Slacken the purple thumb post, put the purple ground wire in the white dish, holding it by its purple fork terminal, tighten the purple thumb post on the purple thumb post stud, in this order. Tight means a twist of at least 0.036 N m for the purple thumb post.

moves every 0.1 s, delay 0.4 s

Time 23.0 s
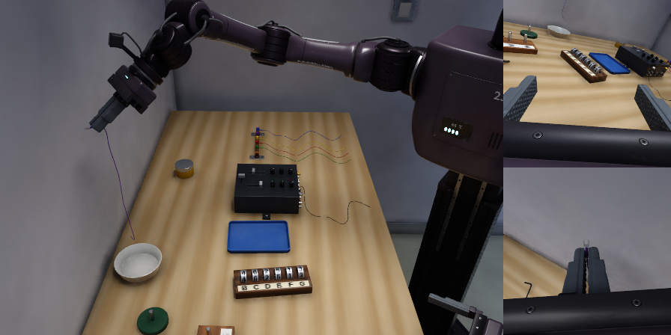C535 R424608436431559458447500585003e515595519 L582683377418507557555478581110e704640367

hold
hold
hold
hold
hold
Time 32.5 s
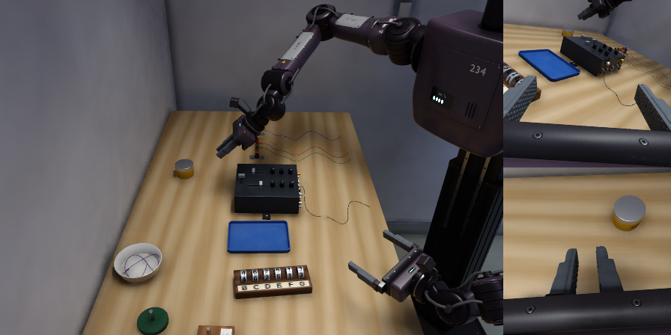C535 R479683536428569498498500600020e564602600 L567683432441507581578478559110e680640383

B479490466
B487494480
B495498492
hold
hold
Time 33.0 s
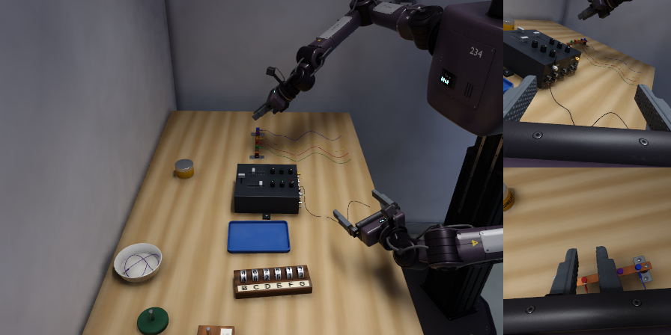C535 R507682593429569515521500598020e604602636 L569682471461507592589478539110e667640398

hold
hold
hold
hold
hold
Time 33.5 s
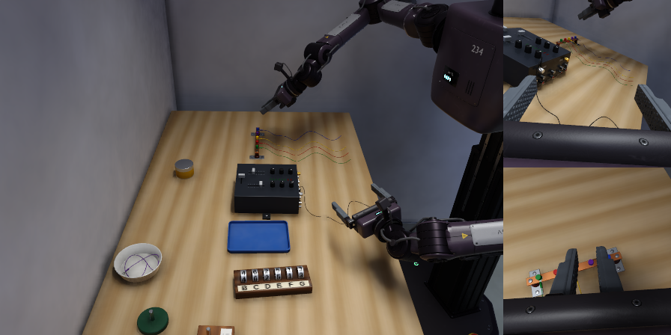C535 R511682600430569518524500597020e611603640 L569683477465507593591477536110e665641400

R500500499
R497505500502497496500
R495512502504493491500
R493516502504491485500
R493517501503490480500
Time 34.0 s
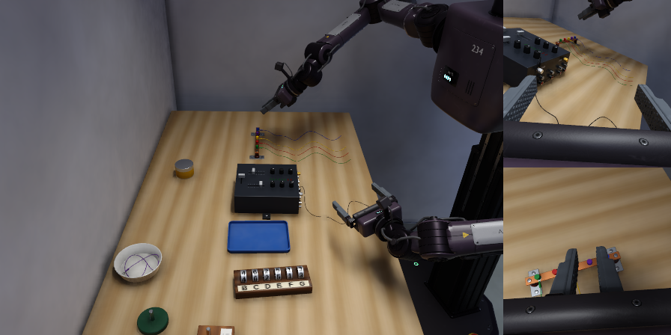C535 R512682601430569518524500597020e611602641 L570683477465507593591478536110e665640400

R494517501501490476500
R496516501499490474500
R499514500498491473500
R500512499497492473500
R501510499496493476500
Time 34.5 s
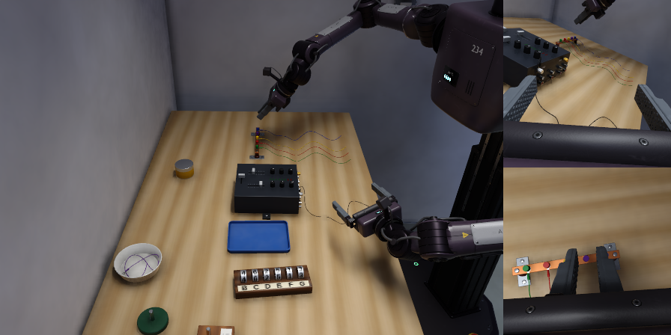C535 R509689602444582514511491599020e604606637 L570683477465507593591478536110e665640400

R503508499496494480500e462501458
R503509500498496487500e473497466
R501509501499499495500
R501506501500500499500
hold
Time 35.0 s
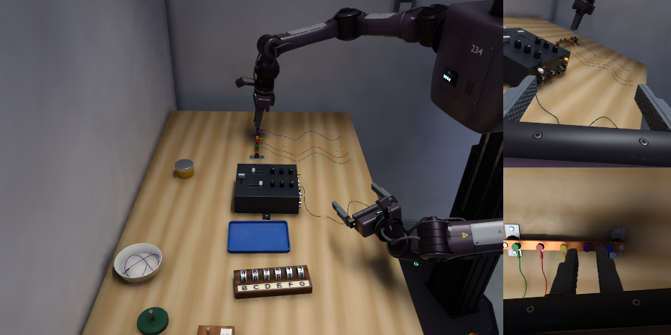C535 R507697602488599503490496599020e584612621 L570683477465507593591477536110e665640400

R501499500
hold
hold
hold
R502499500
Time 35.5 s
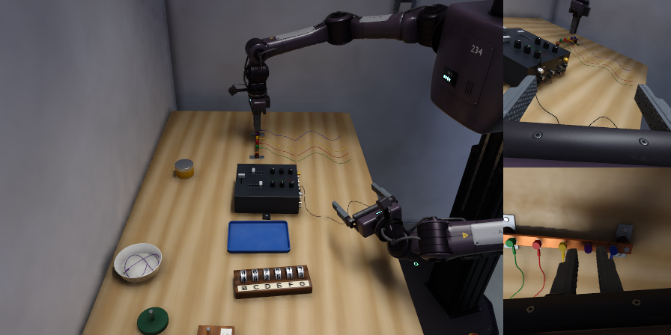C535 R507701602500600500486500599020e577612612 L570683477465507593591478536110e665640400

R502500500
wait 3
R502504500
R502509500
R503510500
R503509500
R502505500
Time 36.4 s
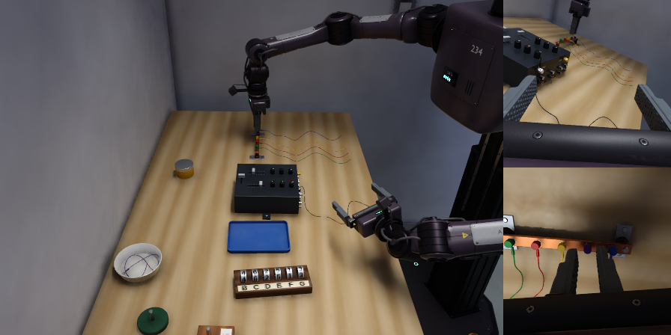C535 R507702602500600500486500599020e577612612 L570683477465507593591478536110e665640400

hold
hold
R502499500500500500493
hold
hold
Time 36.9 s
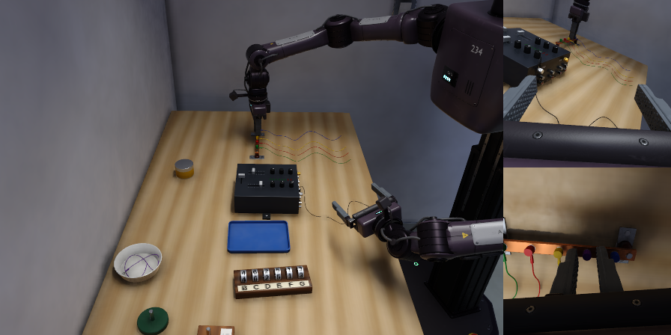C535 R507707602500600500486500599020e577614611 L570683477465507593591478536110e665640400

hold
R502499499500500500495
hold
R501499500500500500497
hold
R501499500500504500497
R501499500500523501500
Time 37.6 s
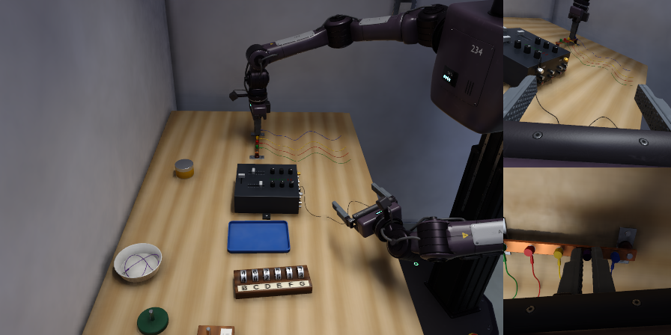C535 R507707602500600500486500599010e577614611 L570683477465507593591478536110e665640400

R501499500500544501500
R501499500500553500500
R501499500500554500500
R501499500500555500500
R501499500500555500500
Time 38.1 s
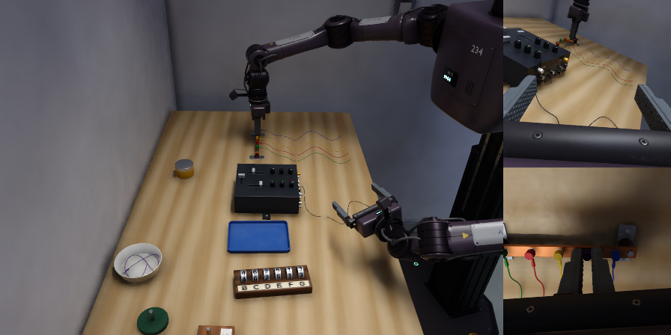C535 R507707602500600500501500600009e577615611 L570683477465507593591478536110e665640400

R501499500500555500500
R501499500501555500500
R501499499501555500500
R501499499500554500500
R501499499500555501500
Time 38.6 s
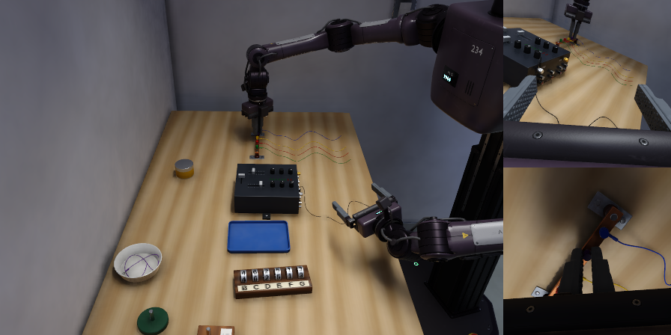C535 R507707602500600500586500551009e578618610 L570683477465507593591478536110e665640400

R501499500500555501500
R501499500500555500500
R501499500500555500500
R501499499500554501500
R501499500500554501497
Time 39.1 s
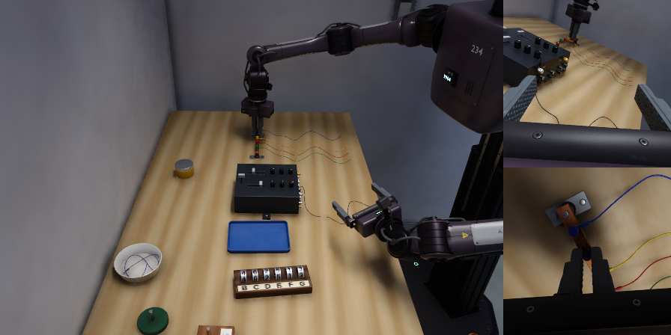C535 R508707602500600500587500451009e578621610 L570683477465507593591478536110e665640400

R501499500500551500504
R501499500500546500511
R502499500500535500500
R502499499500524500500
R502499499500519500500
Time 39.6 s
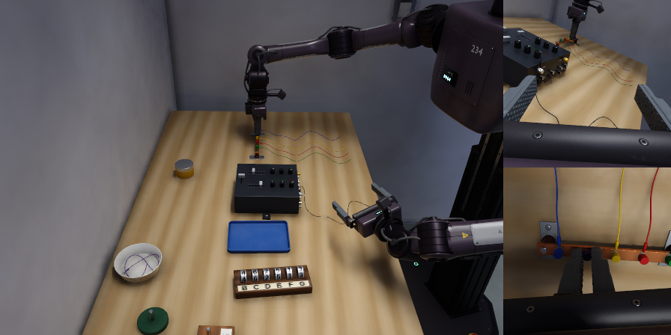C535 R508707602500600500503500400009e579624609 L570683477465507593591478536110e665640400

R502499499500517500500
R502499500500510500500
hold
hold
hold
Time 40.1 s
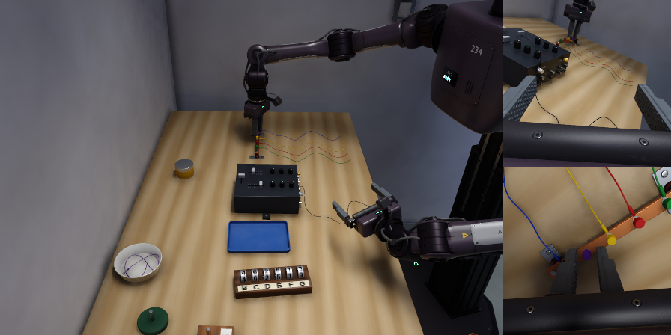C535 R507707602500600500444500417020e579626608 L570683477465507593591478536110e665640400

hold
R502498499
hold
hold
R502499500
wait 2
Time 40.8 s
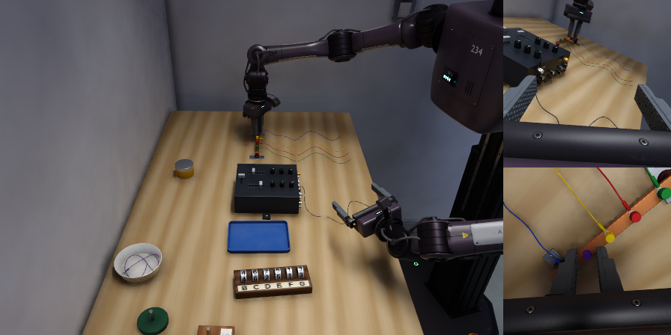C535 R507707602501600500437500422020e579626608 L570683477465507593591478536110e665640400

R501487499500500501500e497484506
R502477499500500502530e497473514
R506474500502497504500e508478522
R509477499504492508500e517486528
R511478498506490511500 L502499500
R512478498506489512500
R511477497506489512500
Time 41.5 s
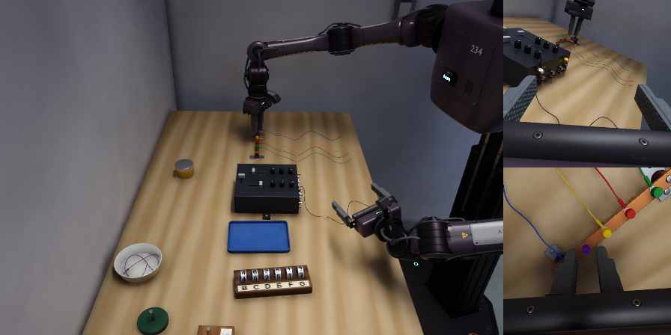C535 R507702602499600500437500422020e579620612 L570683477465507593591478536110e665640400

R510476497506489512500
R510476496506489512500
R510477496506489512500
R510479497505490511500
R509481498504491510500
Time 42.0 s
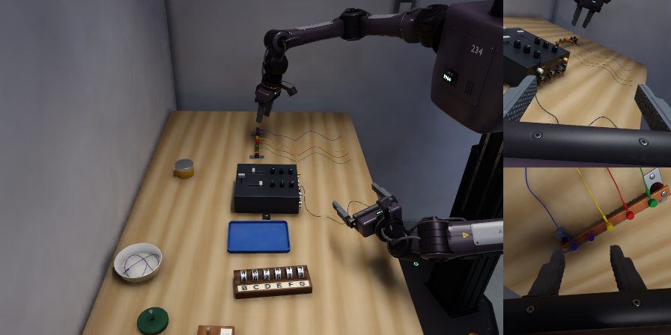C535 R513690601479597509453498412050e592613628 L570683477465507593591478536110e665640400

R507485498503493508500
R506490498503495505500
R503494499
R501498500500499501500
hold
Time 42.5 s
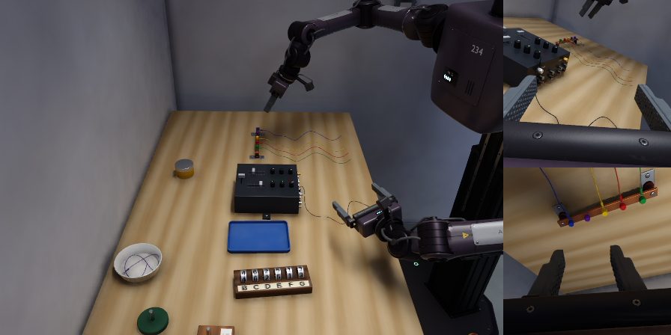C535 R517678600456589512471499404050e605605638 L570683477465507593591478536110e665640400

hold
hold
hold
hold
hold
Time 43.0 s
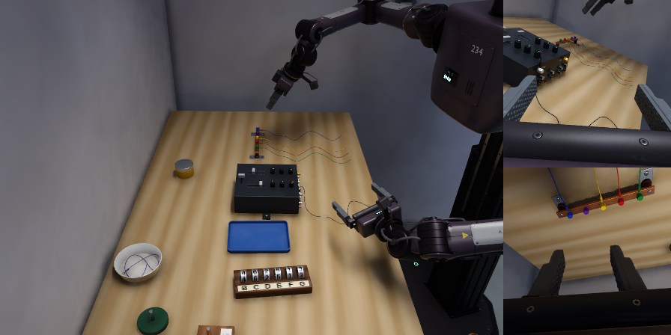C535 R518676599451587512476500403050e608603639 L570683477465507593591477536110e665640400

hold
hold
hold
hold
hold
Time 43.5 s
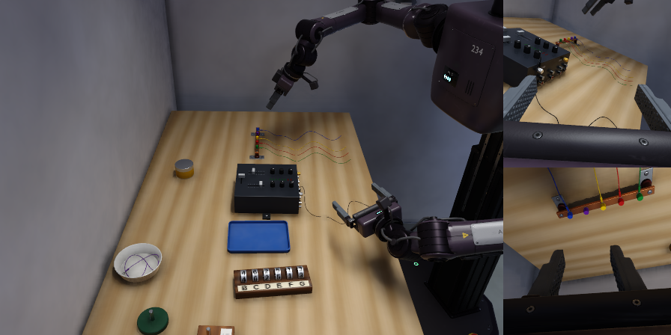C535 R519676599451587512476500403050e608603639 L570683477465507593591478536110e665640400

hold
hold
hold
hold
hold
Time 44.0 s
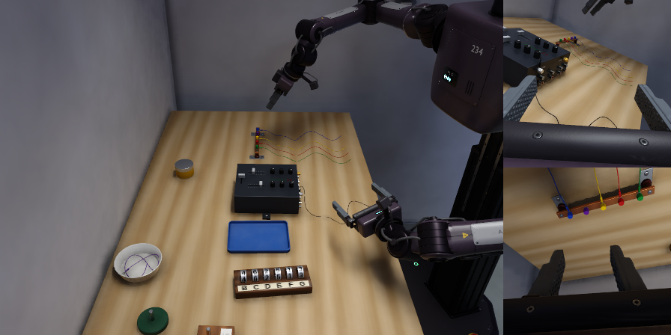C535 R519676600452587512476500403050e608603639 L570683477465507593591478536110e665640400

done
